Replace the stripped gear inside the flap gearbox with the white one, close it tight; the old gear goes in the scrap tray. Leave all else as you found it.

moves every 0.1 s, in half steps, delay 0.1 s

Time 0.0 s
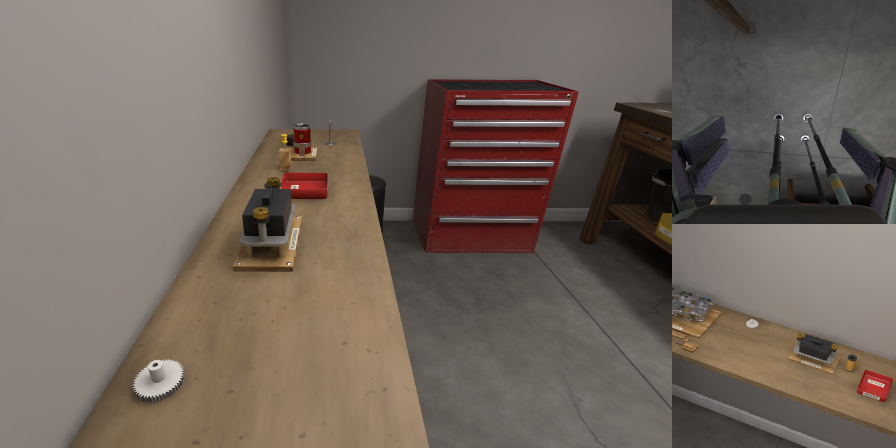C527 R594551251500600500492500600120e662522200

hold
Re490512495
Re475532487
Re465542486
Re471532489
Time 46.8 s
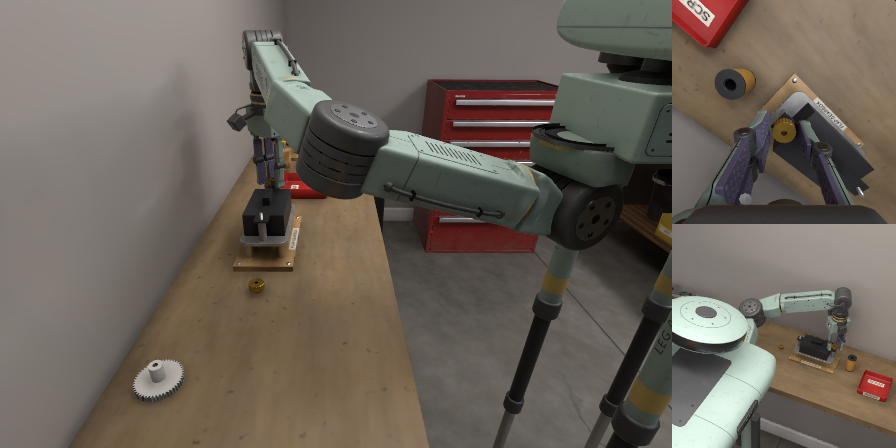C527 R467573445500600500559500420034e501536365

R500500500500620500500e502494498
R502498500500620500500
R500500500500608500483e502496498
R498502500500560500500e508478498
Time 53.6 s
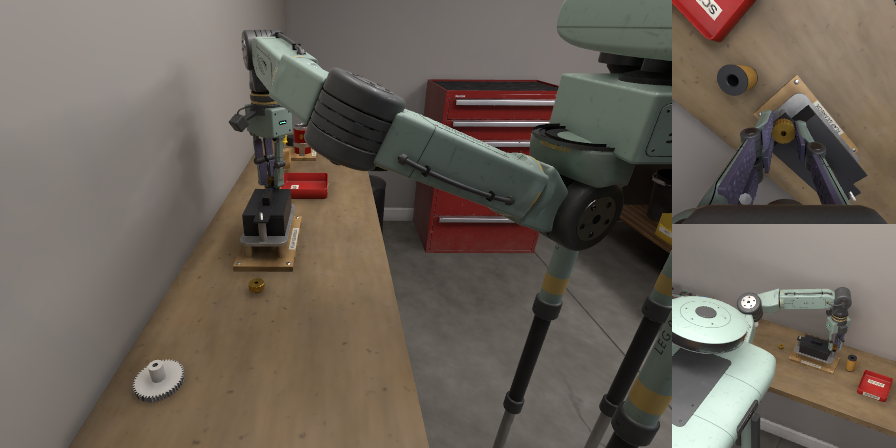C527 R467573445500600500581500442024e505526364

R498500500498384500500e498504502
R498500500500384500500
R498500500500384500500e498504500
R498500500500384500500
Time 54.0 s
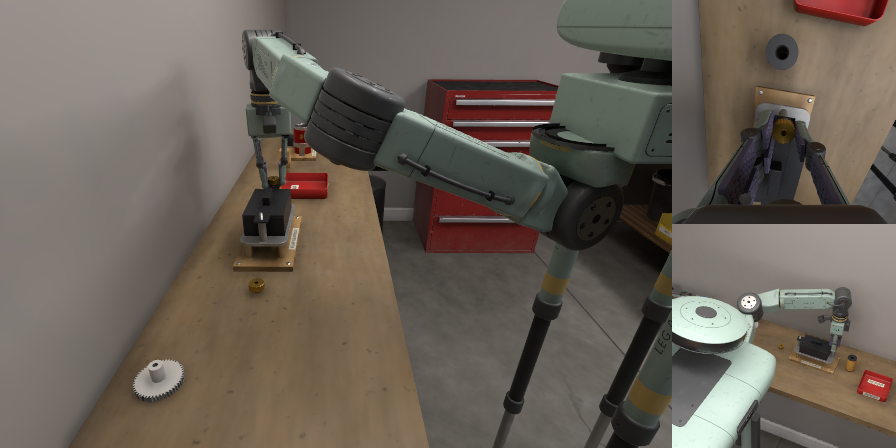C527 R467573445500600500596500527024e505526364

R498500500500382500500
R498500500500384500500e498504500
R498500498500384500500
R498500498500382500500e498506500
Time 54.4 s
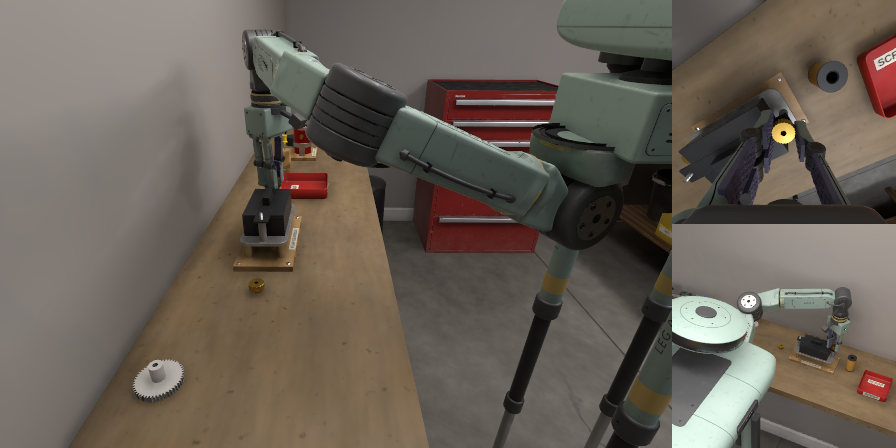C527 R467573445500600500541500591024e505526364

R498500498498382500500
R498500498500384500500
R500500498500382500500e498504500
R500500498498384500500
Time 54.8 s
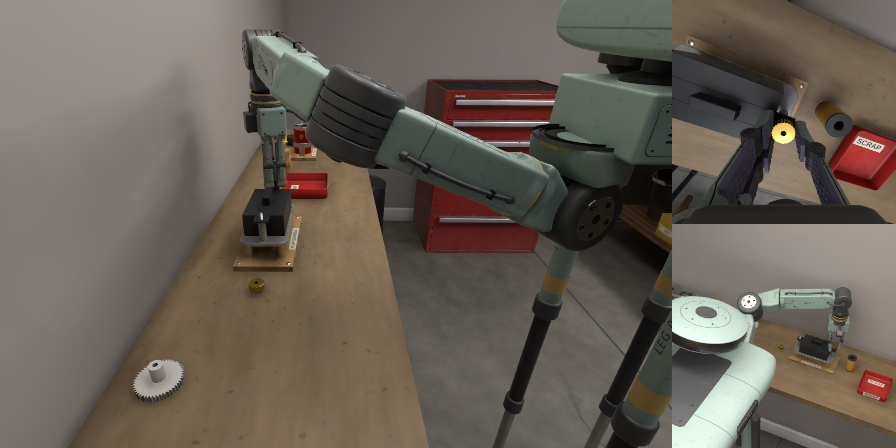C527 R467573445500600500455500589024e505525364

R500500498500384500500e500500498
R500500498500382500500
R500500498500392500500
R500500500500432500500
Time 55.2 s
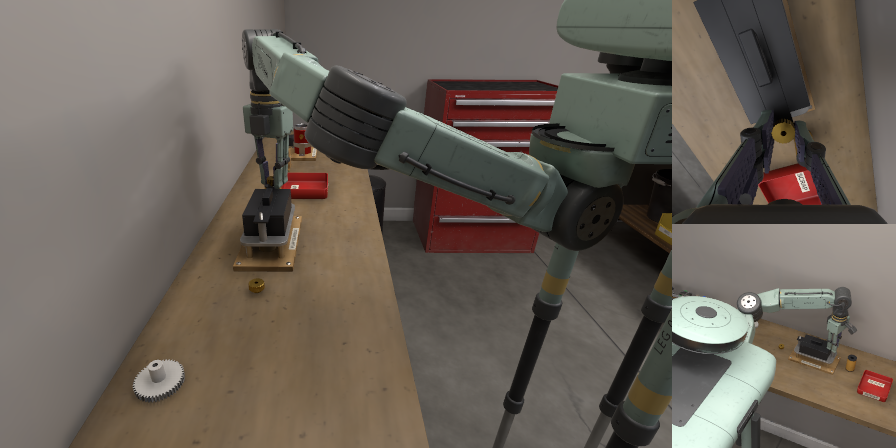C527 R467573445500600500402500522024e505525364

hold
hold
hold
R500500500500550500510
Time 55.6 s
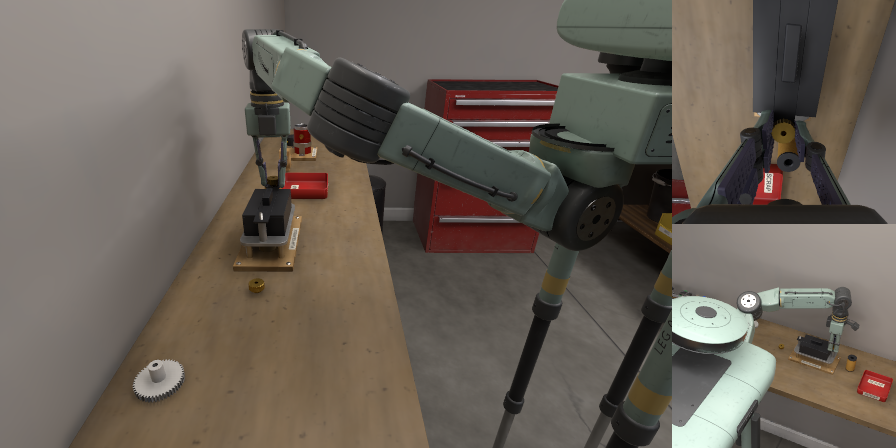C527 R467573445500600500400500492024e506524364

R500500500500600500500
R500500500500616500500e488530499
R500500500500618500500
R500500500498620500500e490524503
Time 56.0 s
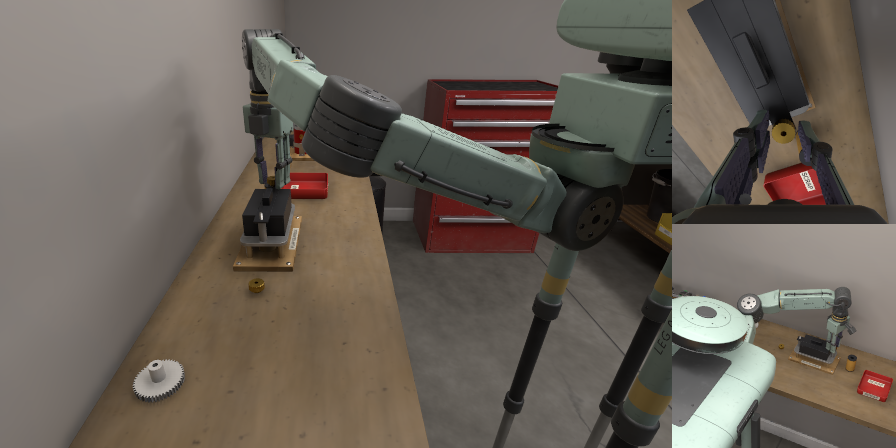C527 R466573445500600500412500548034e504528364

R500502500500618500500
R500500500500618500500e492522502
R500500500500618500500
R500500500500616500500e494516504
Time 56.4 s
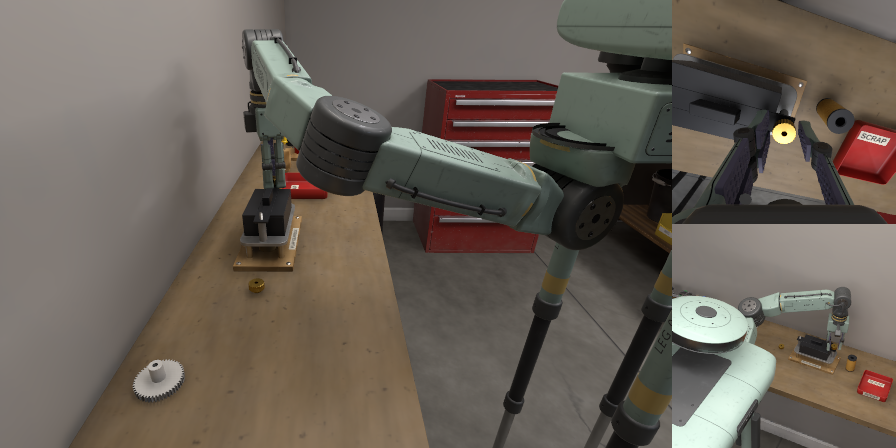C527 R466573444500600500494500600034e501535364

R500502502500616500500e504490500
R500500500500618500500
R500498500500620500500e496508504
R500502500500618500500e502494498
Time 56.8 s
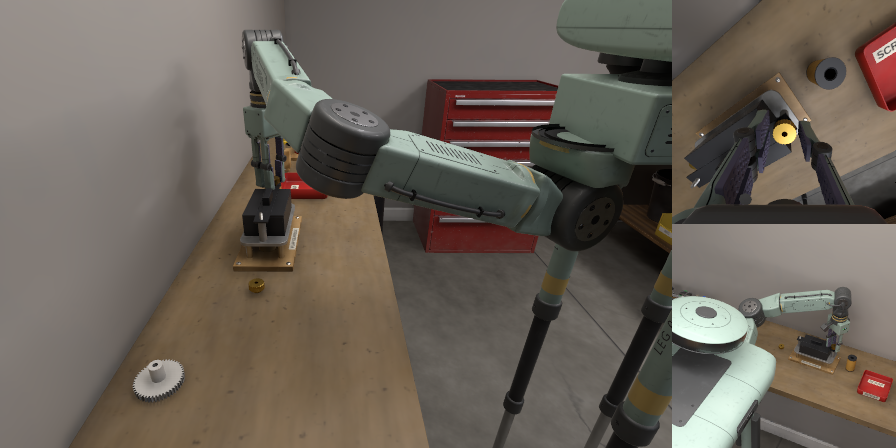C527 R467573445500600500566500575034e501535365

R500502500500616502500e504490496
R502498500500618500500
R500498500500616500500e500500500
R498502500500618500500e504488498
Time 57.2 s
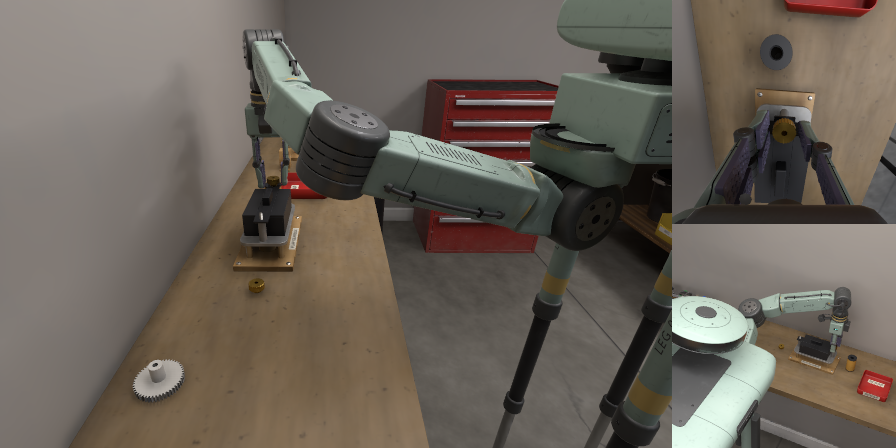C527 R467573445500600500600500495034e501536365

R500500498500618500500
R502500500500616500500e496510502
R500500500500618500500e504490500
R500500500500618500500e502494500
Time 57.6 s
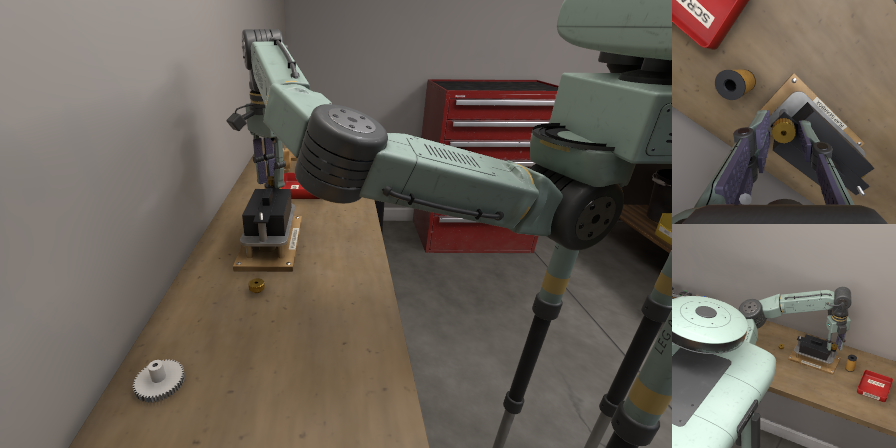C527 R467573445500600500559500419034e501536365

R500498500500618500500e498508500
R500500500500618500500e502494498
R500502500500608500483e504490498
R500500500500564500500
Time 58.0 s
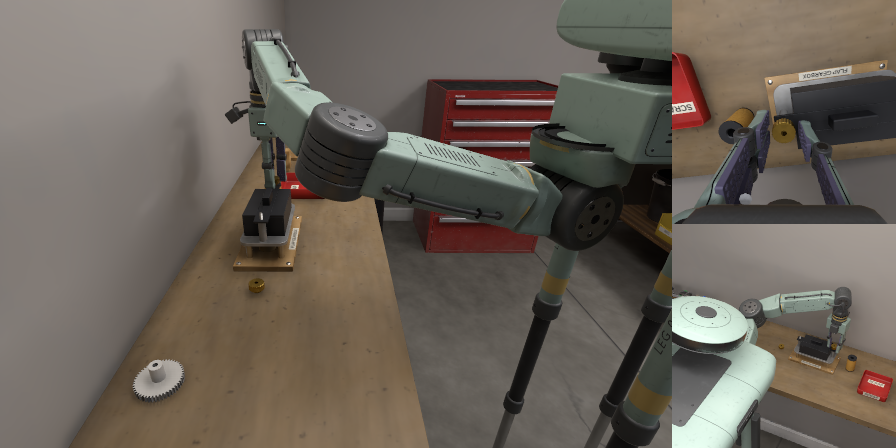C527 R466573445500600500475500403034e501535365

R500500500500506500500
R500500500500448500500
R500500500500404500500e508482496
R500500500500386500500
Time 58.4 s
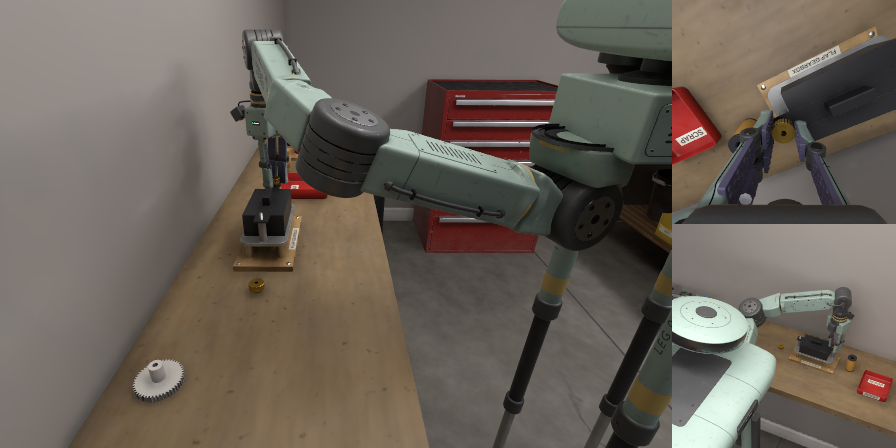C527 R467573445500600500465500406024e501534365

R500500500500382500500e510474497
R500500500500384500504
R500500500500384502500e512470497
R498500500500382500500
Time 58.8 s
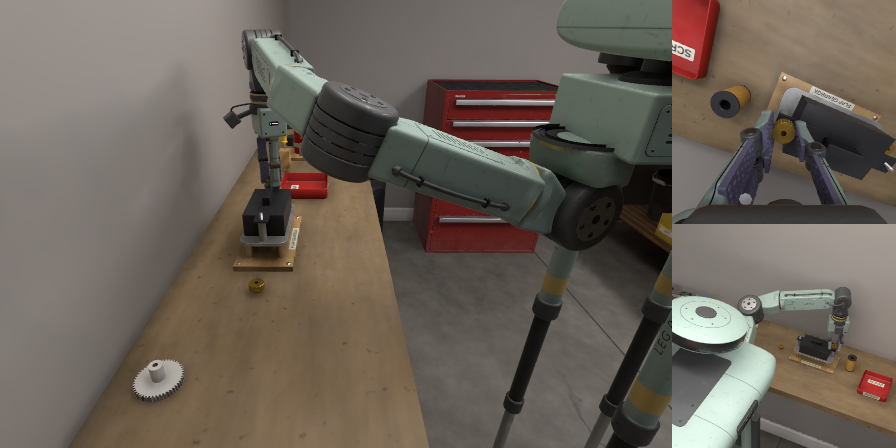C527 R467573444500600500548500412024e503529364

R498500500500384500500e502492502
R498500500500382500500
R498500500500384500500
R498500500498384500500e500502502
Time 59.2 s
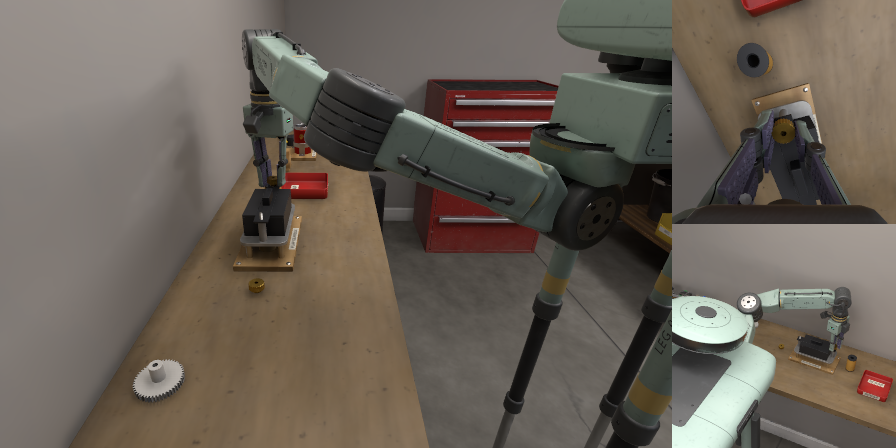C527 R467573445500600500598500482024e505526364

R498500500498382500500
R498500500500384500500e498506498
R498500500500382500500
R498500500500384500500e502496500
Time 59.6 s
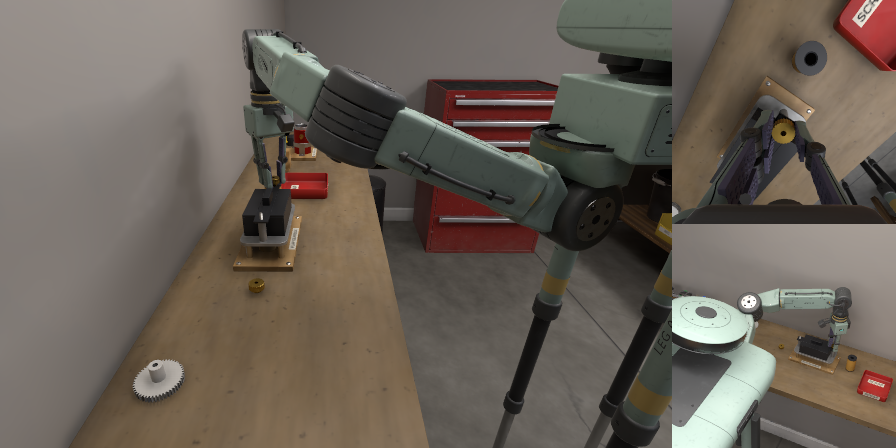C527 R467573445500600500576500565024e505526364

R498500498500384500500e500502498
R498500498500382500500
R498500498500382500500e498504500
R498500498500382500500
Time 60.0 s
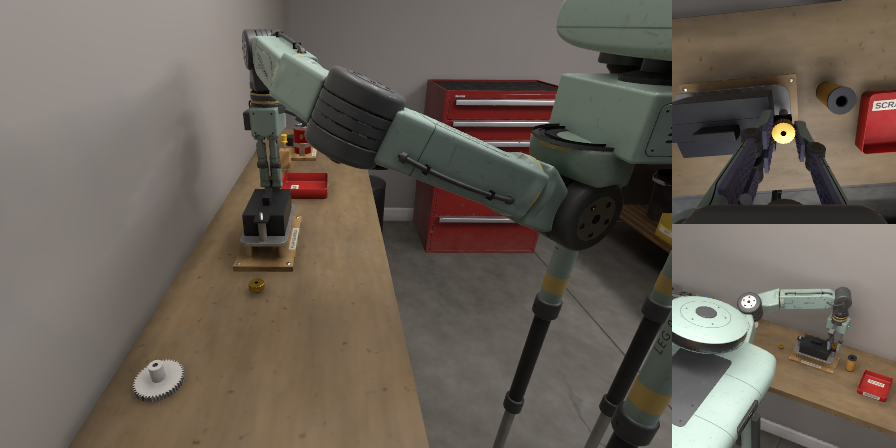C527 R467573445500600500487500599024e505526364

R500500498500382500500e496506500
R500500498498384500500
R500500498500384500500
R500500498500382500500
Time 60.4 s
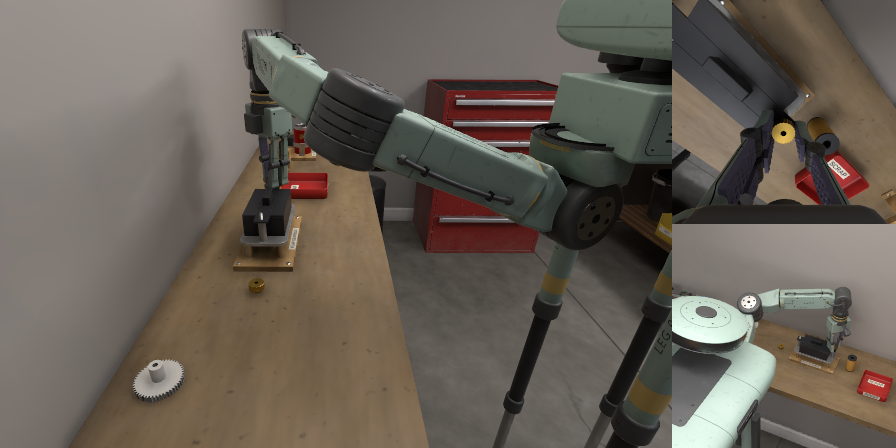C527 R467573445500600500422500562024e505526364

R500500498498390500500
R500500498498432500500
R500500500500474500500
hold
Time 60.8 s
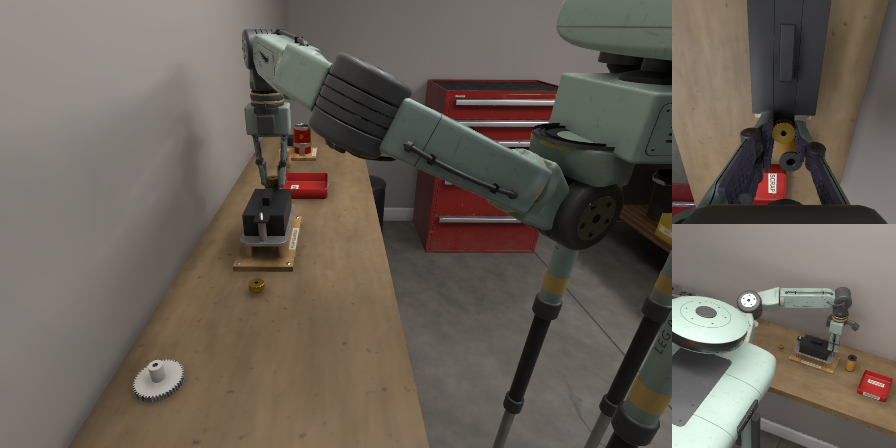C527 R467573445500600500400500494024e506522364

hold
R500500500500548500510
R500500500500594500500
R500500500500608500500e488528501
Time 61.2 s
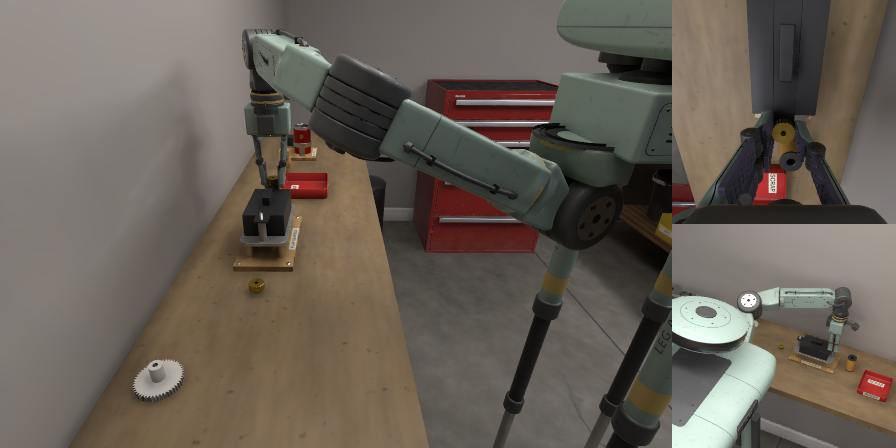C527 R467573445500600500400500507025e506524364

R500500500500612500500
R500500500500612500500e490524503
R500500500500614500500
R500500500500612500500e492520502
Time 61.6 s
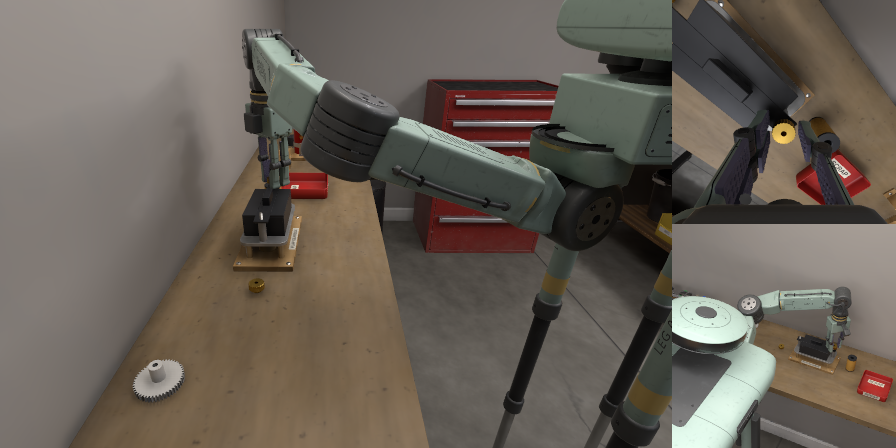C527 R467573445500600500438500579034e503530364

R500500500498612500500
R500500500500614500500e492520504
R500500500500610500500
R500500500500610500500e500498500
